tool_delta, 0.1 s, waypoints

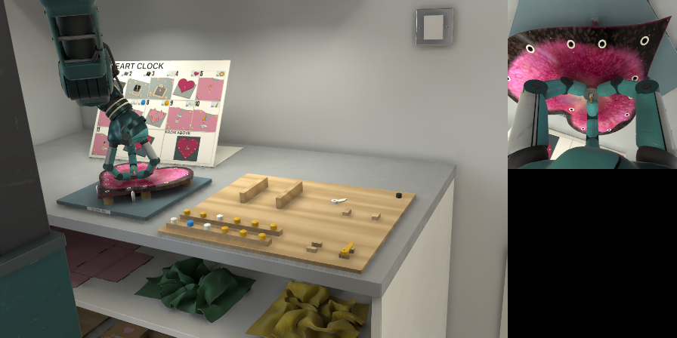R -312 414 1222, 0 100 0, -95 0 32, 19, tips 0 -19 136, 15 9 135, -15 9 135. Base. Camera 1314, -2 32 95, 100 7 0

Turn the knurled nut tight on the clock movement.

R500499500500499578486t500508495i491494494m511494492 B499500500
